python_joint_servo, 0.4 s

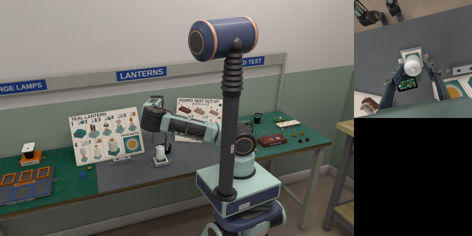R joints -69 74 -80 99 -104 -78 155, 507 180 98, 0 0 -100, 5 100 0, 64. Torso joints 377. Base. Camera -757 617 907, 83 -36 -42, -41 -91 -2
arm.servo_j([-1.198, 1.299, -1.398, 1.736, -1.819, -1.364, 2.704])
arm.gripper.move(0.064)
torso.move(0.377)
base.move(0.000, 0.000, 0.000)

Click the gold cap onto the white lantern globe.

arm.servo_j([-1.201, 1.284, -1.412, 1.735, -1.834, -1.377, 2.713])
arm.gripper.move(0.066)
